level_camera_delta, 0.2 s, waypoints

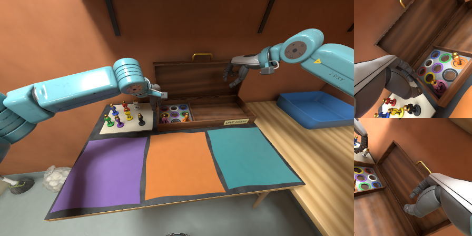R 218 227 470, -16 95 25, -52 -30 80, 11, tips 15 28 124, 16 65 125, 7 44 74. L -89 314 409, 1 100 9, -12 9 -99, 27, tips 15 -26 125, 22 -68 126, 4 -68 125. Base. Head -3 43. Camera 427, 0 68 73, 100 0 0

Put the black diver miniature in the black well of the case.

R500500500500500500501t500500500i500500500m500500499 L459501498500500500499t500500500i500500500m500500500 E500499
